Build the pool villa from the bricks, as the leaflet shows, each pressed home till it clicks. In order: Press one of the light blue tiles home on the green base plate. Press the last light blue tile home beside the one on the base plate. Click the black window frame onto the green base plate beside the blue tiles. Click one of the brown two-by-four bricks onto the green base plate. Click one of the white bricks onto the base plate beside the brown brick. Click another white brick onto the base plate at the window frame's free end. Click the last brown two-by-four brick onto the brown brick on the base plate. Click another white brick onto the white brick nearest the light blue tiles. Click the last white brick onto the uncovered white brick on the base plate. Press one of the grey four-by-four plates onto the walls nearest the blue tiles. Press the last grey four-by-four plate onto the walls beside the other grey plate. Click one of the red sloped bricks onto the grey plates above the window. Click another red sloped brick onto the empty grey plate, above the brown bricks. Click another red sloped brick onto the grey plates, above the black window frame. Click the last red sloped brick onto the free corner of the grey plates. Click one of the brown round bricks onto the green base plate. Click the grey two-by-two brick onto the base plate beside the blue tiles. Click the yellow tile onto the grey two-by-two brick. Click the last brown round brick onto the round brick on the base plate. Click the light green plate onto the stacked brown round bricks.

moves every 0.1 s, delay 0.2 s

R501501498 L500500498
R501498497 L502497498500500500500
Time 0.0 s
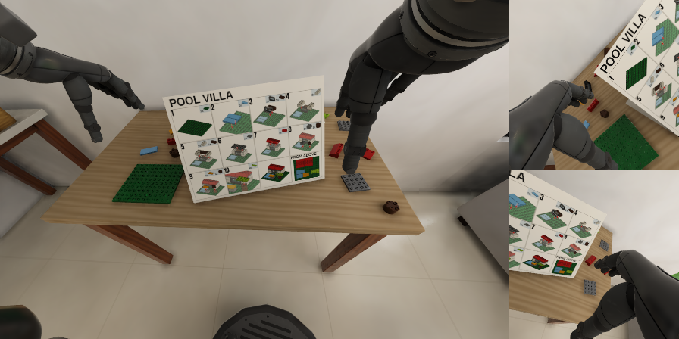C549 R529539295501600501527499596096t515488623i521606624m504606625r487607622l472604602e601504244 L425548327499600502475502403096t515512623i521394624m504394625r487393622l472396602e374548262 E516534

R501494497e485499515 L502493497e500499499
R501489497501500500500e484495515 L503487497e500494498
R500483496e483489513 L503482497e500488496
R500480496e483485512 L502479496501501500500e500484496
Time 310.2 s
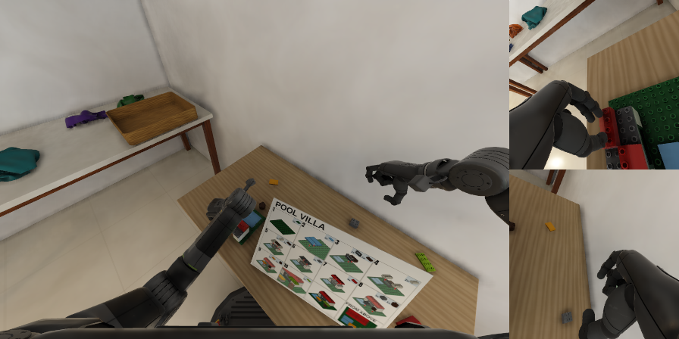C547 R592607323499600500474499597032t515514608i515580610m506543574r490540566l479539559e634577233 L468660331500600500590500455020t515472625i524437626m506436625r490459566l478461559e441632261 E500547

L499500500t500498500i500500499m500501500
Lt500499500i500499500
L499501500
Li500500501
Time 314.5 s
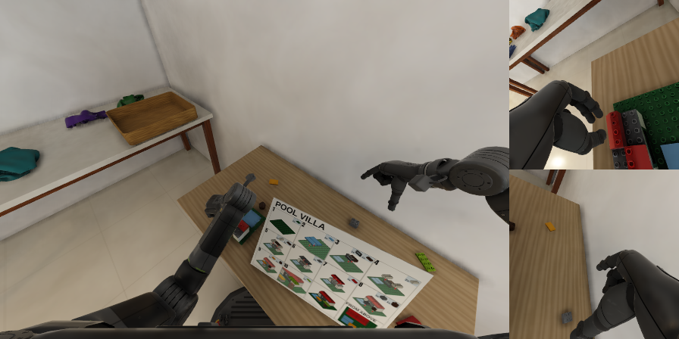C547 R592607323499600500474499597070t515489623i515605624m506543574r490540566l479539559e634577233 L468654331500600500590500456016t515469625i524438625m506438625r490460566l478461559e449633258 E500547

hold
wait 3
R506506494500497500500t500507502i500494502 L496490500500502500500t500502500i500499500m500499500e506500497
R515514486500495500500t500510502i500489502 L492480500500505500500t500507500i500493500m500493500e508500495
R525524476500492500500 L484475498500510500500t500512500i500488500m500488500
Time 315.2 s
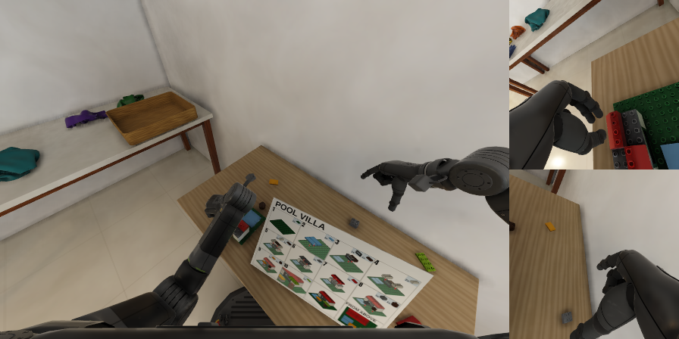C547 R592607323499600500474499597072t515488623i515605624m506543574r490540566l479539559e634577233 L467654331500600500589500455016t515469625i524438625m506438625r490460566l478461559e449633258 E500547

R531528470500490500500 L476475497500515500500t500515500i500485500m500485500
R534531468500489499500t499500500i499500500 L470476496500518500500
R533530469499488499500t499506501i500493501m500500499r500500499 L470479496500518500500
R534531470499488499500t500500499i500499500m500501500r499500500 L470480497500518500500
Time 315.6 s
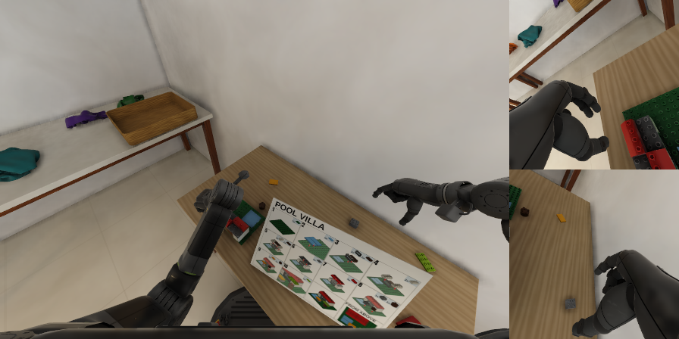C547 R603617313499600501463499593056t516498625i515594626m506543574r490540566l479539559e627592221 L460644330500600500581500441042t515482625i524424625m506424625r490460566l478461559e446633257 E500547

R535531471500489499500t500502500i500497500m500500499r499500500 L471481498500518500500
R535531470500489499500t501510501i501490501m500500498r500500498l500500499 L472480498500518500500
R534531469500488499500t500501500i500499500m500499500r501500500l500500501 L471480497500518500500
R533531470499488499500t500498499i500505499m500500501 L471480497500518500500
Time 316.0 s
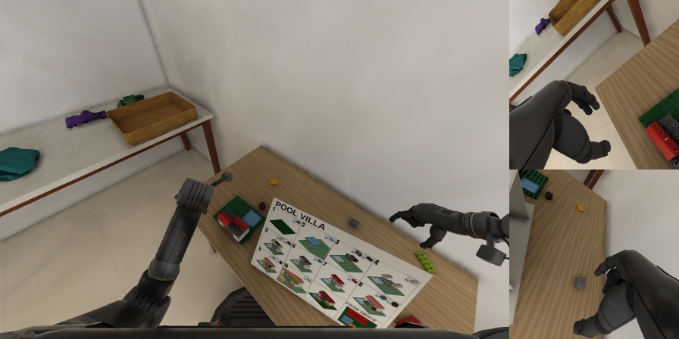C547 R618631300499600500448499585053t515500625i515591626m506544574r490540566l479539559e620599209 L448635329500600500562500422049t515485625i524421625m506421625r490460566l478461559e433633255 E500547

R533531470499488499500r500500501 L471480497500518500500e464491497
R531530468500488499500 L471481497500518500500e459487497
R529529465500487500500 L471481498500518500500e462486496
R522527460499486499500 L471481498500518500500
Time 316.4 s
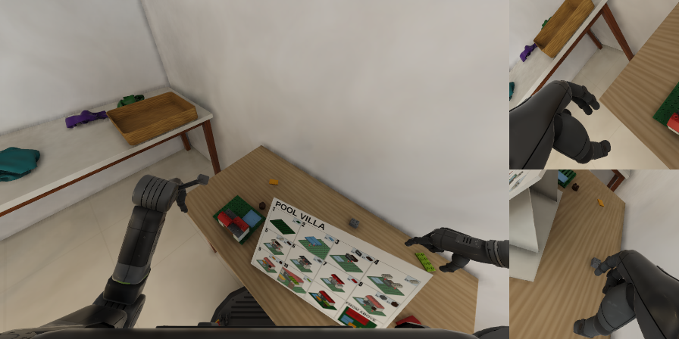C547 R632644287499600500434499575054t515500624i515594625m506544574r490540566l479539560e616600204 L437627327500600500540501408049t515486625i524421625m506421625r490460566l478461559e419631254 E500547

R515524455499486499500 L471480498500518500500
R505520451500486499500 L471480497500518499500
R495516449500486499500 L471481497500518499500e468482493
R486510449500486499500 L471481497500518500500e459473489
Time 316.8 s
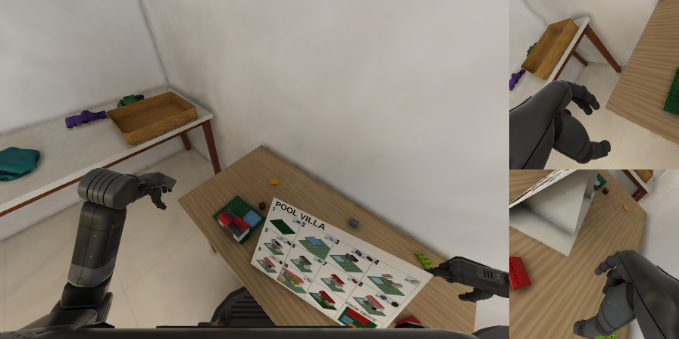C547 R641655269499600500421500561055t515499624i515594625m506544574r490540566l479539560e615599200 L425618326499600501514501401049t515486625i524421625m506421625r490460566l478461559e404625251 E500547

R479505449499486500500 L471481498500518500500e457468487
R474501452499488500500 L475483498499516500500e469474490
R471501453499488500500 L479486499499514499500
R470500453499488500500e469494468 L484489500500510499500
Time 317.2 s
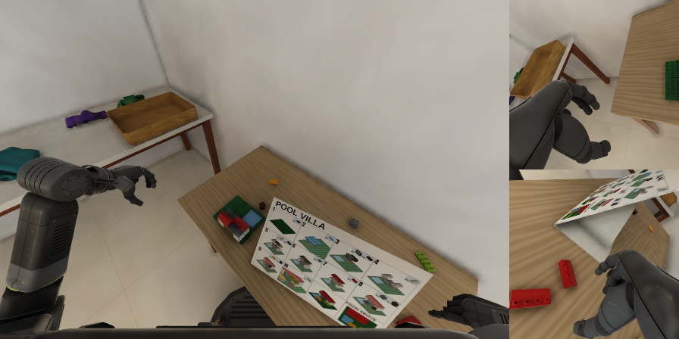C547 R635659247500600500410500544055t515499624i515594625m506544574r490540566l479539560e608598188 L413610325499600501488501401049t515486625i524421625m506421625r490460566l478461559e389615248 E500547

R470500453499489500500e465498471 L488492500500507500500
R470499453500488501500e465494472 L494496500500504500500
R470499456500486501500
R473499467499484500500
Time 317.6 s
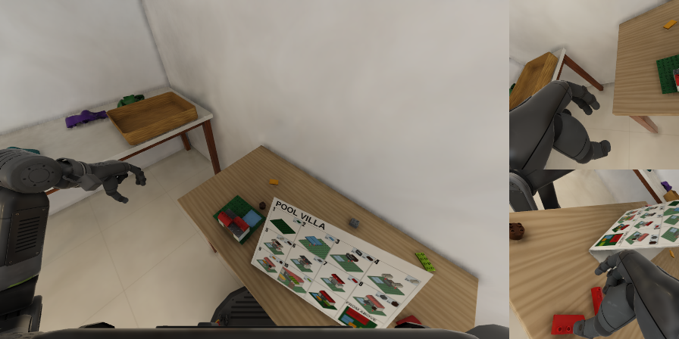C547 R623660227501600500404501529055t515499624i515594625m506544574r490540566l479539560e596595175 L407606324500600501474501403049t515486625i524421625m506421625r490460566l478461559e384610246 E500547

R478500484499482500500
R490500512499482501500
R501500536500483501500
R510499550500485500500 L501499502
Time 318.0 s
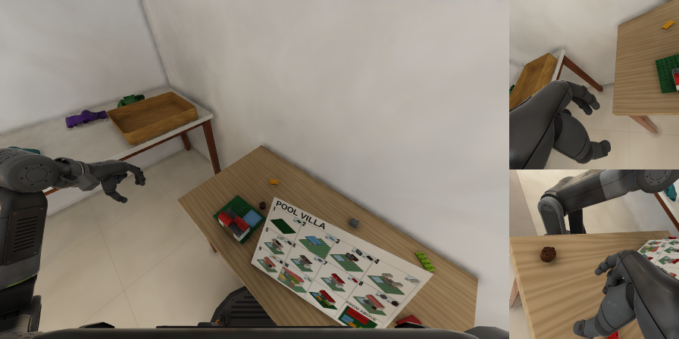C547 R612660216501600500400501505055t515499624i515594625m506544574r490540566l479539560e587590167 L407606324500600501474501403049t515486625i524421625m506421625r490460566l478461559e384609247 E500547

R513500554500487500500
R514503554500489500500e543507542
R512506550500490500500
R509513538500493500500
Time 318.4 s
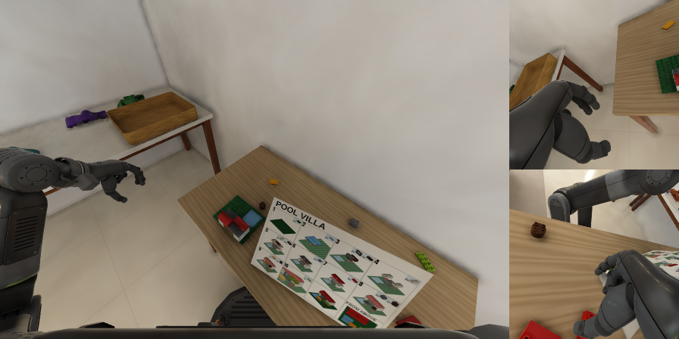C547 R616660236500600500401500483055t515499624i515594625m506544574r490540566l479539560e601594178 L407606324500600501474501403049t515486625i524421625m506421625r490460566l478461559e384609246 E500547

R506519524500496500500
R503519512500498500500
R500514504
R499508500
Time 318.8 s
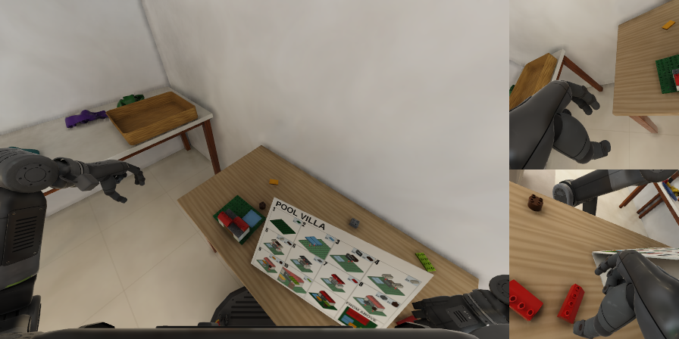C547 R620666249500600500403500474055t515499624i515594625m506544574r490540566l479539560e613597193 L407606324500600501474501403049t515486625i524421625m506421625r490460566l478461559e383609246 E500547

hold
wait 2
R500499501
hold
R501499502 L500501502
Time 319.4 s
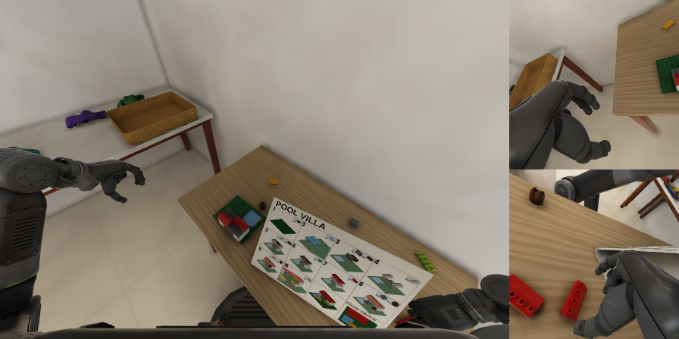C547 R620669250500600500403500474055t515499624i515594625m506544574r490540566l479539560e613599195 L407606324500600501474501403049t515486625i524421625m506421625r490460566l478461559e384609246 E500547

hold
hold
hold
R499510501
R499519501
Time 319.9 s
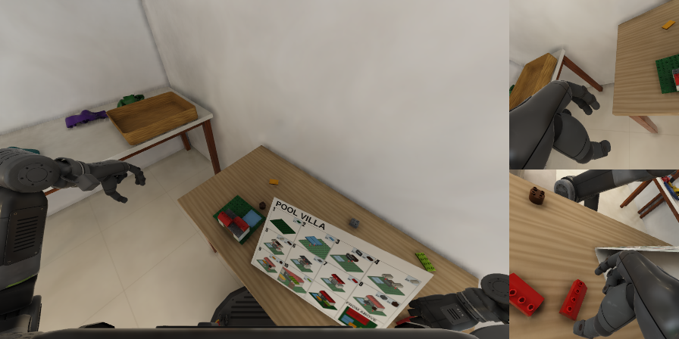C547 R620669250500600500403500474055t515499624i515594625m506544574r490540566l479539560e613599195 L407606324500600501474501403049t515486625i524421625m506421625r490460566l478461559e384609246 E500547

R499521501
R500516502
R499512501
R499508501
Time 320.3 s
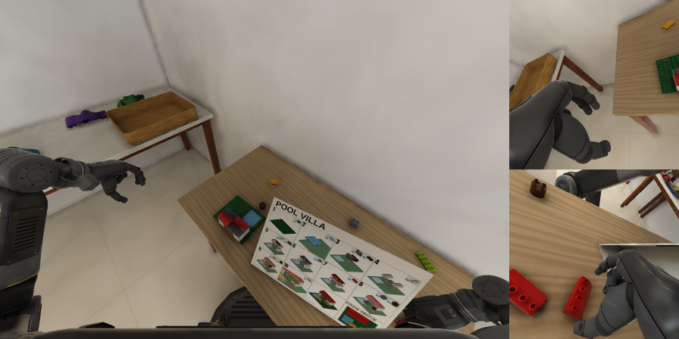C547 R620675250500600500403500474055t515499624i515594625m506544574r490540566l479539560e612601197 L407606324500600501474501403049t515486625i524421625m506421625r490460566l478461559e384609246 E500547

hold
hold
R500499501
hold
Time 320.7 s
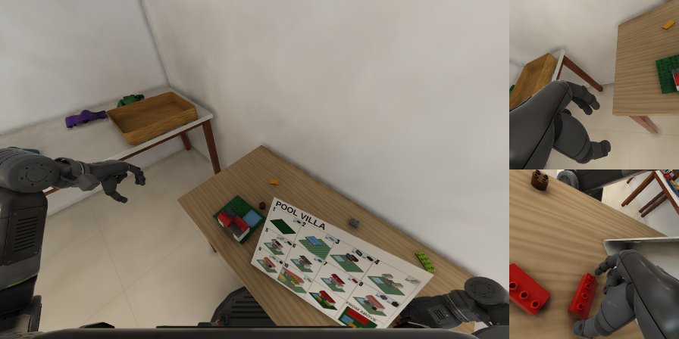C547 R619679250500600500403500474055t515499624i515594625m506544574r490540566l479539560e612602198 L407606324500600501474501403049t515486625i524421625m506421625r490460566l478461559e384609246 E500547

Rt500504500i500496500
Rt500506500i500494500
Rt500506500i500494500
Rt500506500i500494500
Rt500506500i500494500
Rt500505500i500494500
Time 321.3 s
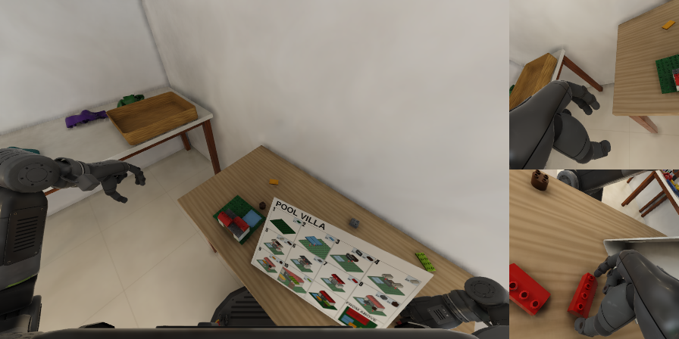C547 R619679250500600500403500474047t515504624i515589625m506544574r490540566l479539560e612602198 L407606324500600501474501403049t515486625i524421625m506421625r490460566l478461559e384609246 E500547

Rt500505500i500494500
Rl500500499
Rt501512500i501489500m500500497r500500498l500500498
Rt501519498i502482498r500500497l501500497
Rt501520498i502481498m500500497
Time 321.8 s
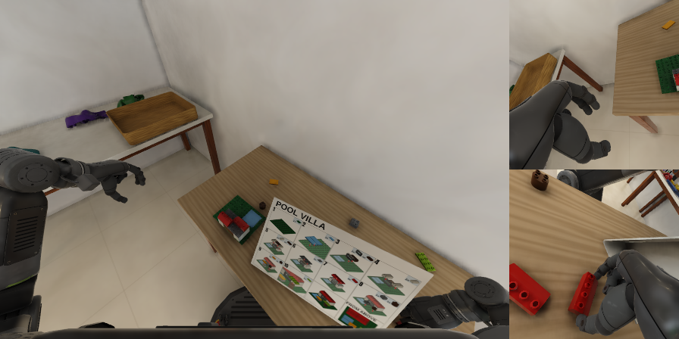C547 R619679250500600500403500474040t515508624i515584625m506544574r490540566l479539560e612602198 L407606324500600501474501403049t515486625i524421625m506421625r490460566l478461559e384609246 E500547

Rt501520498i502480498m500500497r500500497l501501497
Rm500500497r500500497
Rm500500497l500500498
Rm500500497r500500497l500500498
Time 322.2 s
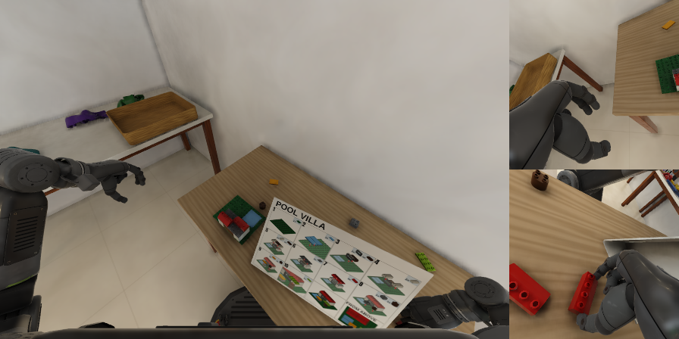C547 R620679250500600500403500474038t515510624i516583625m506544570r490540562l479540556e612602198 L407606324500600501474501403049t515486625i524421625m506421625r490460566l478461559e384609246 E500547

R500499501
R500492501i501480497m500500497r500501497l500501498
R500483501
R500474501t502520498m500500497l500501498
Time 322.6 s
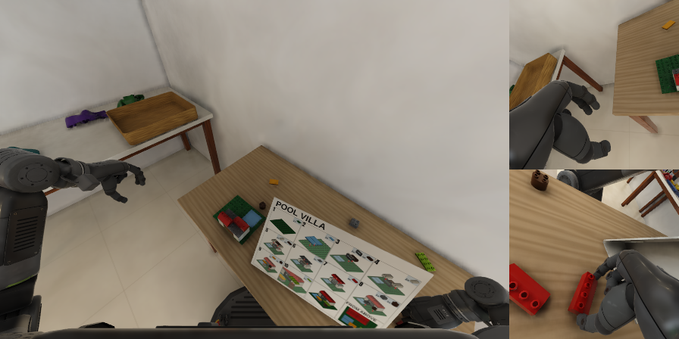C547 R620679250500600500403500474039t515510624i516583626m506544567r490540559l479540554e612602198 L407606324500600501474501403049t515486625i524421625m506421625r490460566l478461559e384609246 E500547

R500469500m500501498r499501499
R499465498
R498463495
R496463486500502500500r500501499
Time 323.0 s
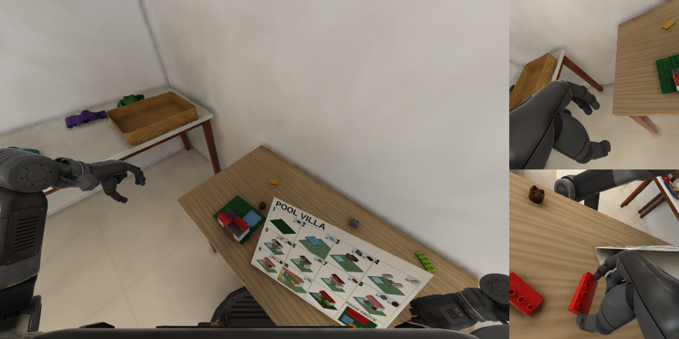C547 R620668250500600500403500474039t515509624i515582625m506544563r490541557l478541552e613599195 L407606324500600501474501403049t515486625i524421625m506421625r490460566l478461559e384609246 E500547

R494466476500505501500
R490475464500507501500
R487485455500509500500
R486494449499510500500
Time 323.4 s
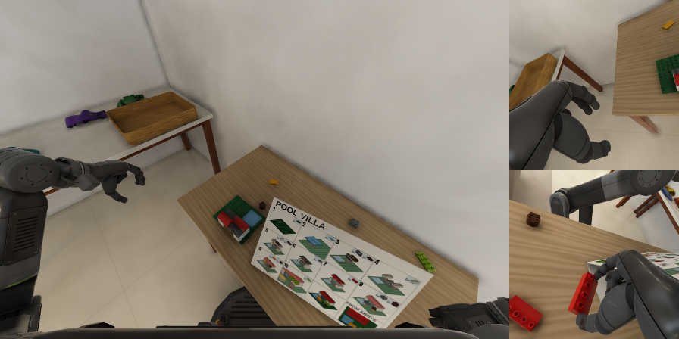C547 R618653243500600501402500479039t515509624i515582625m506545563r490542556l478541552e611593187 L407606324500600501474501403049t515486625i524421625m506421625r490460566l478461559e384609246 E500547

R487498448499511500500
R493500456500514500500
R501500468500517500500e468497481
R513500495499518501500e490508499
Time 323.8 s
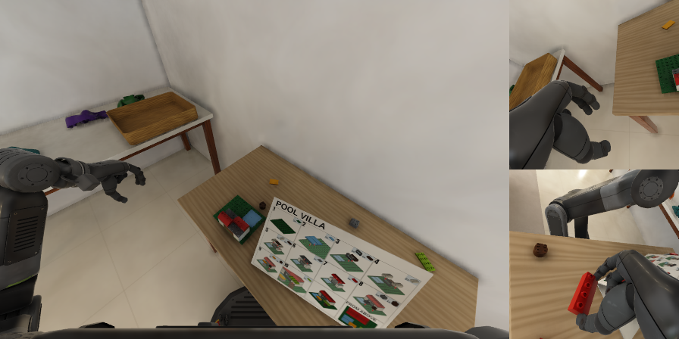C547 R613651222500600500400500494039t515509624i515582625m506545563r490542556l478541551e595588170 L407606324500600501474501403049t515486625i524421625m506421625r490460566l478461559e384609247 E500547

R524500521499517501500
R530500540499514500500
R531500547500512500500
R529499549500511500500
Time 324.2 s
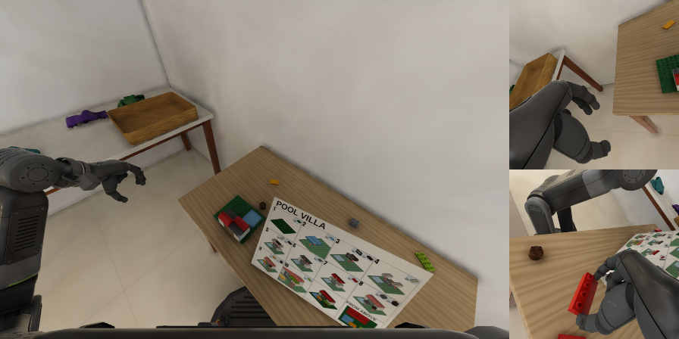C547 R619651222499600500402499519039t515509624i515582625m506545563r490542556l478541551e590590169 L407606325500600501474501403049t515486625i524421625m506421625r490460566l478461559e384609247 E500547

R529499549500510499500
R527499549500510499500
R526498550500511499500
R522496551500511500500
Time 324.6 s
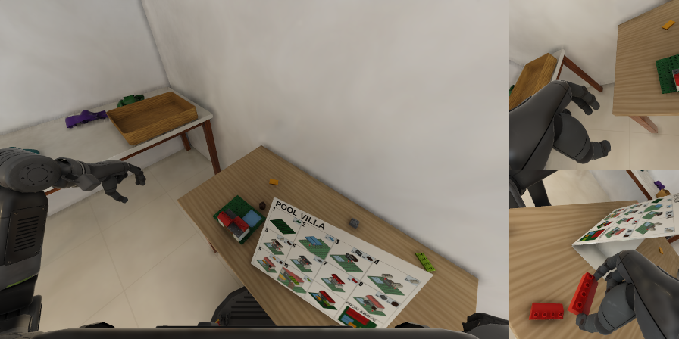C547 R631651242500600500406500534039t515509624i515582625m506545563r490542556l478541551e603596181 L407606324500600501474501403049t515486625i524421625m506421625r490460566l478461559e384609246 E500547

R516494552500512500500
R506490553500513499500
R496486553501513499500
R484483550501513499500
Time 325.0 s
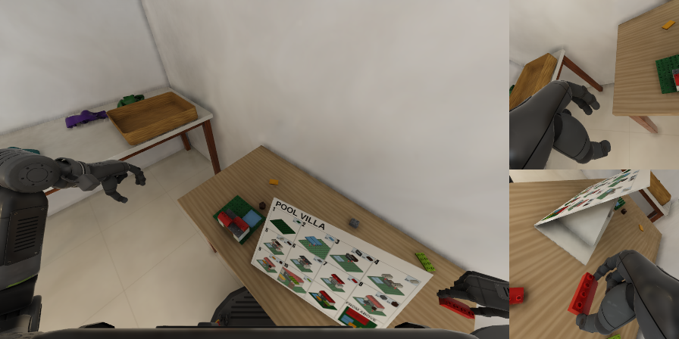C547 R640650263499600499413499549039t515509624i515582625m506545563r490542556l478541551e614598196 L407606324500600501474501403049t515486625i524421625m506421625r490460566l478461559e383609246 E500547

R474480545501513500500e503503511
R466479539500512500500
R461478535500511500500
R458478532501510500500
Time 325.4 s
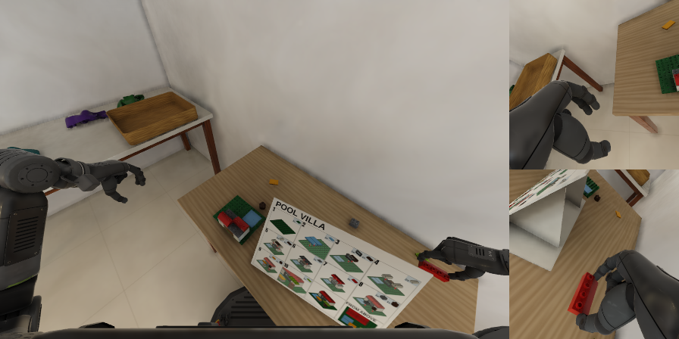C547 R633642283500600500424500565039t515509624i515582625m506545563r490542556l478541551e617600204 L407606324500600501474501403049t515486625i524421625m506421625r490460566l478461559e384610246 E500547

R457477530501510500500
R457477530500511500500
R457478530500511501500
R457478530500510501500
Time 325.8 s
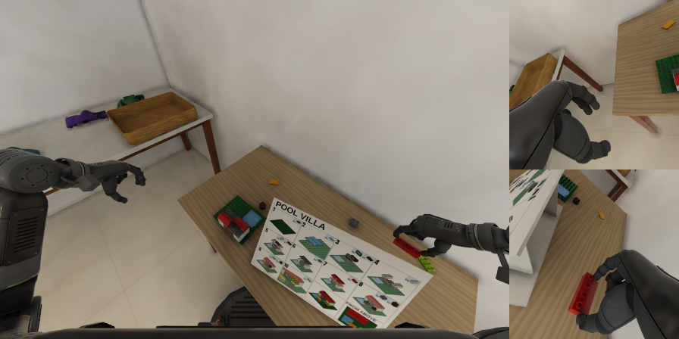C547 R615633296500600500434500575039t515509624i515582625m506545563r490542556l478541551e617601207 L407606324500600501474501403049t515486625i524421625m506421625r490460566l478461559e384610246 E500547

R457478531500510500500
R458478531500510500500
R458478530501511501500
R457478530501511501500t500521498r500501499
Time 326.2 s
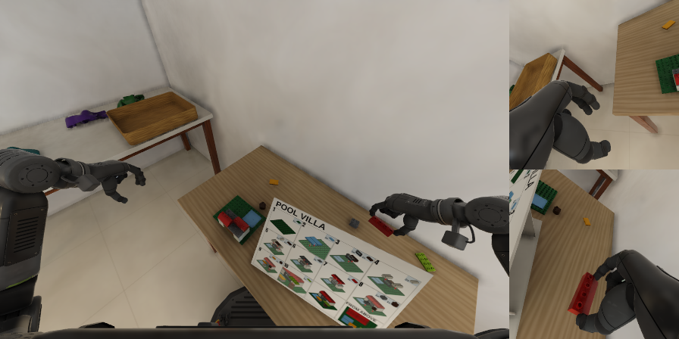C547 R597624309501600500446501584039t515509624i515582625m506545563r490542556l478541551e622600216 L407606324500600501474501403049t515486625i524421625m506421625r490460566l478461559e384610246 E500547

R457478530500510501500
R461479529500510501500e504491553
R463480527500510501500e489510555
R464482525500509501500e479519555
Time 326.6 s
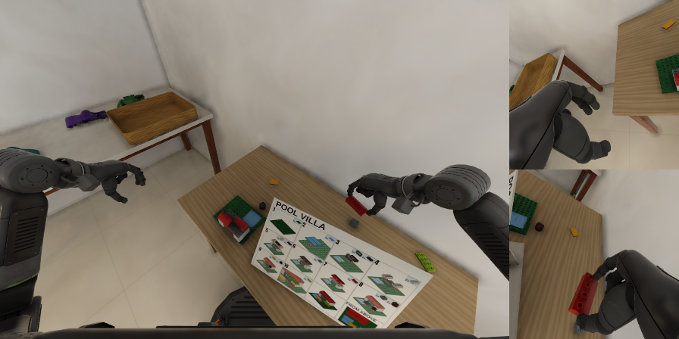C547 R580615321500600500459500591039t515509625i515582625m506545563r490543556l478541551e628593234 L407606324500600501474501403049t515486625i524421625m506421625r490460566l478461559e384609246 E500547

R467482523501507500500 L500499500
R474485519501506500500
R481489514501505500500
R489494507
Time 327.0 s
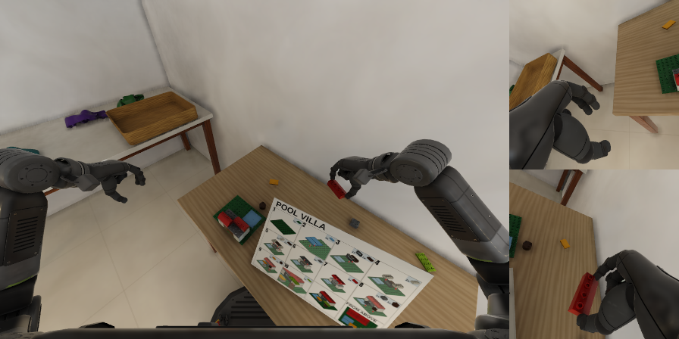C547 R566608331500600500470500595039t514509625i515582625m506545563r490543556l478541551e622597256 L407606324500600501474501403049t515486625i524421625m506421625r490460566l478461559e384609245 E500547

R496497502
hold
hold
hold
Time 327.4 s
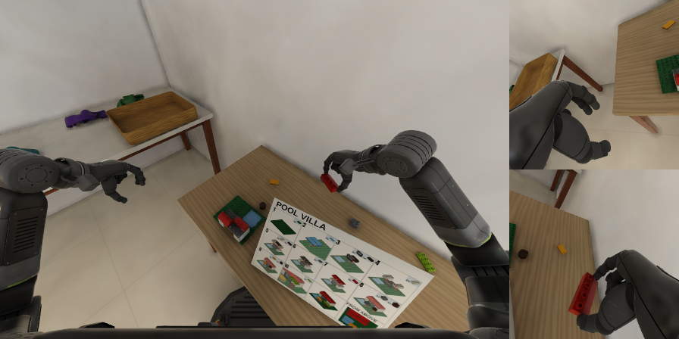C547 R561606334500600501473499596039t514509625i515582625m506545563r490543556l478541551e617599265 L407606324500600501474501403049t515486625i524421625m506421625r490460566l478461559e384609245 E500547

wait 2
R500500499
hold
R501500499t502521498l500500499
hold
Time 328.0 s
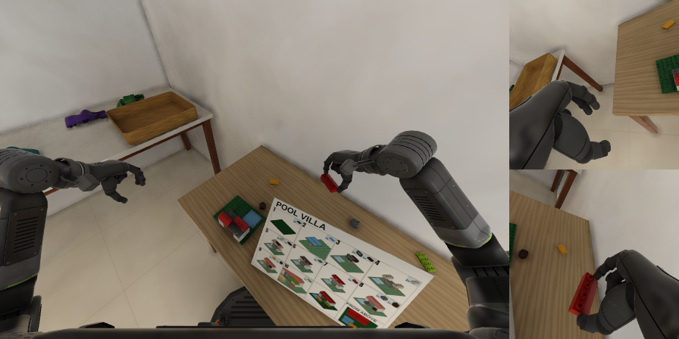C547 R561606333500600501473499596039t514509625i515582625m506545563r490543556l478541551e617599264 L407606324500600501474501403049t515486625i524421625m506421625r490460566l478461559e384609245 E500547

hold
Re502497500
Re510485499
R500499500e517474498
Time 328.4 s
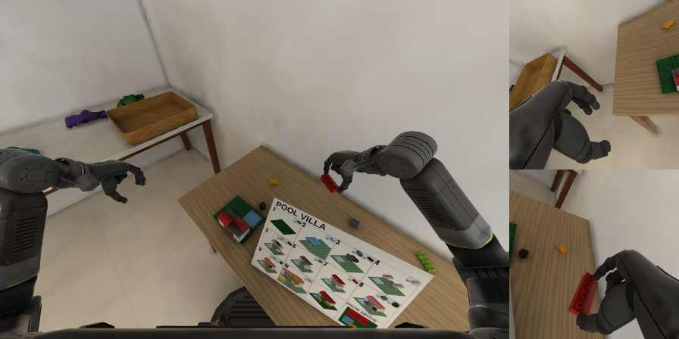C547 R562606333500600501473499596039t515509625i515582625m506545563r490543555l478541551e617599264 L407606324500600501474501403049t515486625i524421625m506421625r490460566l478461559e384609245 E500547

Re519468497
Re517468497
Re513471498
Re511474498
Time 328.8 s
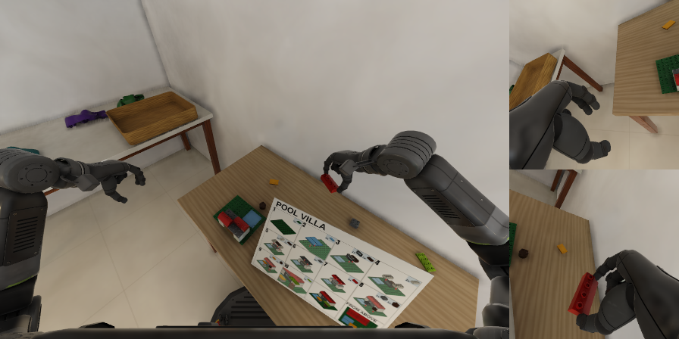C547 R562606333500600501473500596039t515509625i515582625m506545563r490543555l478541550e623590263 L407606324500600501474501403049t515486625i524421625m506421625r490460566l478461559e384609246 E500547

Re507481499
hold
hold
hold
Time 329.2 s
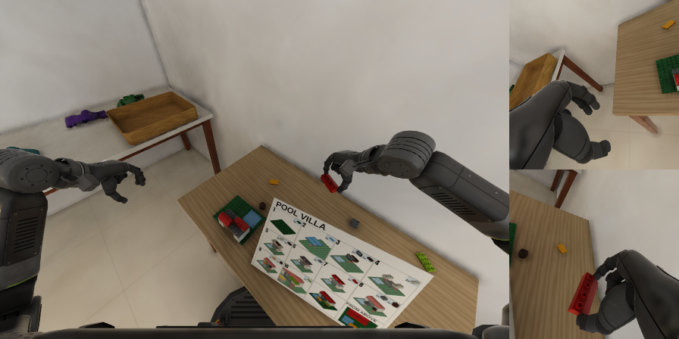C547 R562606333500600501473499596039t515509625i515582625m506545563r490543555l478541550e628579263 L407606324500600501474501403049t515486625i524421625m506421625r490460566l478461559e384609245 E500547

B500501501
B501507501
B502517500
R497499500499500500500 B503528500
B504538500
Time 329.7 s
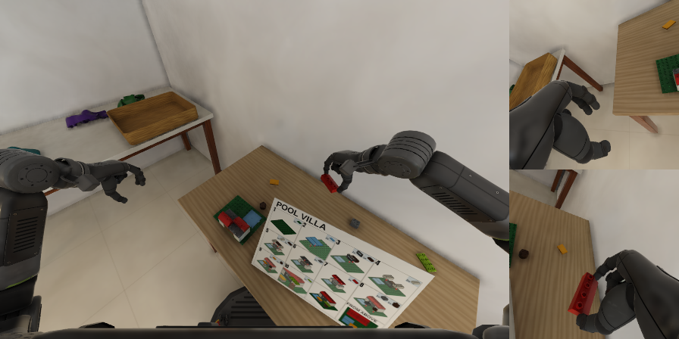C547 R561606333500600501473499596039t515509625i515582625m506545563r490543555l478541550e627579263 L407606324500600501474501403049t515486625i524421625m506421625r490460566l478461559e383609246 E500547

B506547500
B506553500
B507558500
B507561500
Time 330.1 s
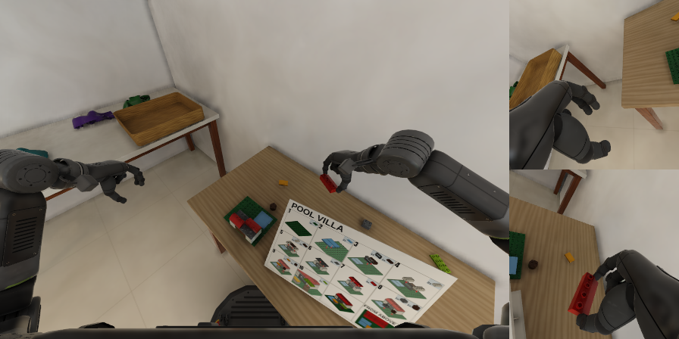C547 R560606333500600500473500596039t515509625i515582625m506545563r490543555l478541550e627579264 L406606324500600501474501403049t515486625i524421625m506421625r490460566l478461559e383610245 E500547

B508563500
B507564500
B507562500
B507559500
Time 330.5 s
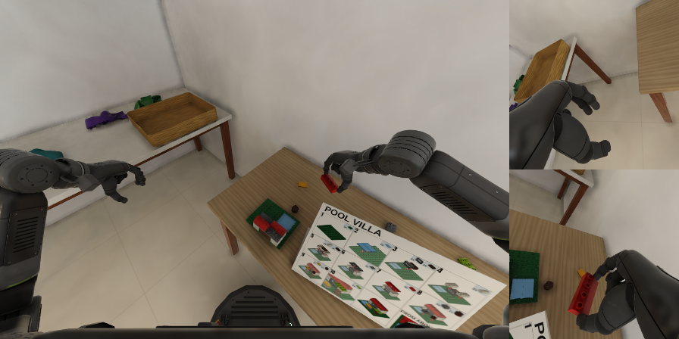C547 R561606333500600500473500596039t515509625i515582625m506545563r490543555l478541550e628579263 L407606324500600501474501403049t515486625i524421625m506421625r490460566l478461559e384609246 E500547

B506552500
B505545500
B504537500
B504528500
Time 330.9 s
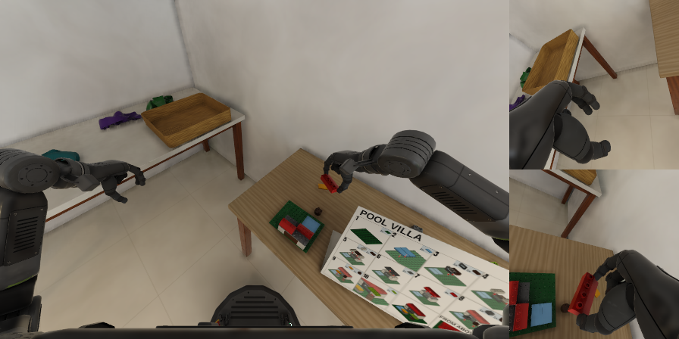C547 R562606333500600500473500596039t515509625i515582625m506545563r490543555l478541550e629579263 L408607324501600501474501403049t515486625i524421625m506421625r490460566l478461559e385609245 E500547

B502518500
B501508500
hold
hold
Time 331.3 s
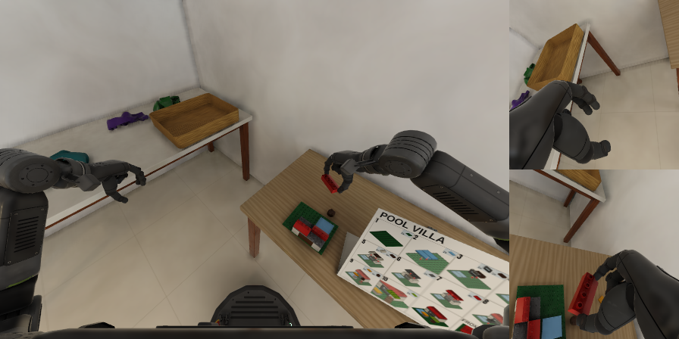C547 R562606333500600500473500596039t515509625i515582625m506545563r490543555l478541550e630579262 L408606324501600500474501403049t515486625i524421625m506421625r490460566l478461559e385609246 E500547

hold
hold
hold
hold
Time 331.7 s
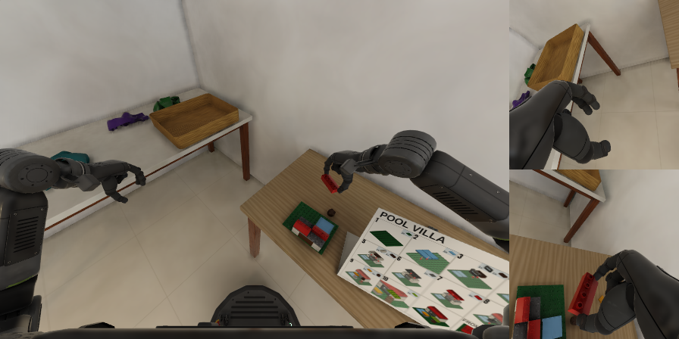C547 R561606333500600500473500596039t515509625i515582625m506545563r490543555l478541550e627579263 L407606324500600501474501403049t515486625i524421625m506421625r490460566l478461559e383609246 E500547

hold
hold
R500510499499497500500
R498521499498493500500
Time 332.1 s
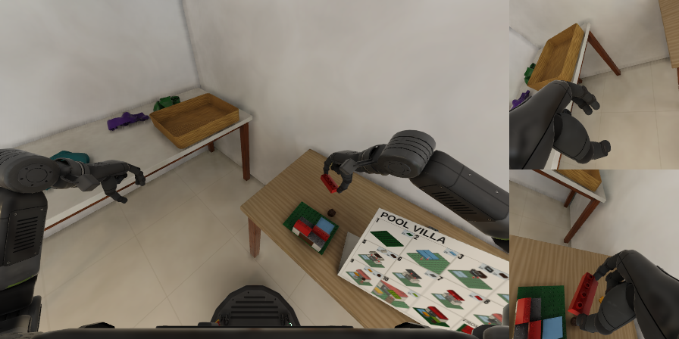C547 R561606333500600500473500596039t515509625i515582625m506545563r490543555l478541550e628579263 L407606324500600501474501403049t515486625i524421625m506421625r490460566l478461559e384609245 E500547

R495533498497490499500
R494539497497487499500
R493543497497486499500t503521498i501481498
R494544497497486498500
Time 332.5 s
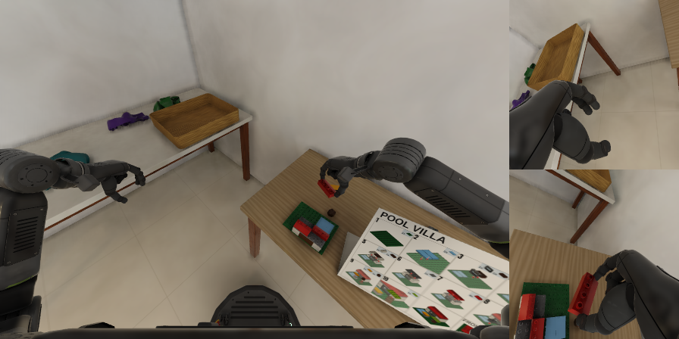C547 R560614333501600497465503594039t515509625i515582625m506545563r490543555l478541550e628581262 L407606324500600501474501403049t515486625i524421625m506421625r490460566l478461559e384609246 E500547

R493544497497486498500
R493544497497486498500
R493544497497486498500
R493543497497486498500t500520497
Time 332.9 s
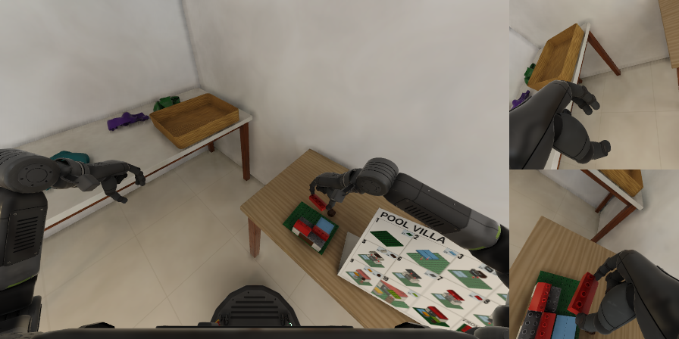C547 R558632331504600493447508584039t517510625i514583625m506545563r490543555l478541550e626587261 L407606324500600501474501403049t515486625i524421625m506421625r490460566l478461559e384609246 E500547

R494537497498489498500
R496530498498492499500
R498521499499495499500
R499515499
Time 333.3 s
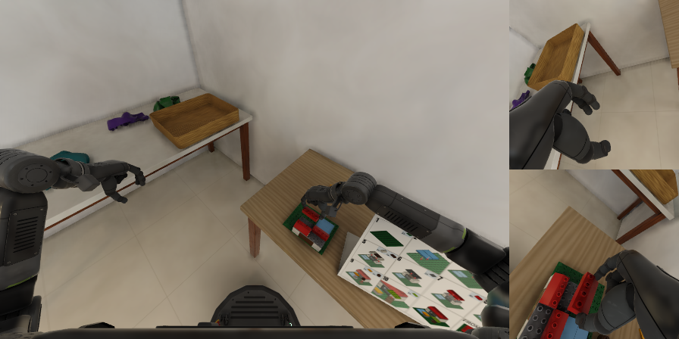C547 R555650330509599490432514572039t516510624i514583625m506545563r490543555l478541550e622594262 L407606324500600501474501403049t515486625i524421625m506421625r490460566l478461559e384609245 E500547

hold
R500502500t499520498
hold
hold
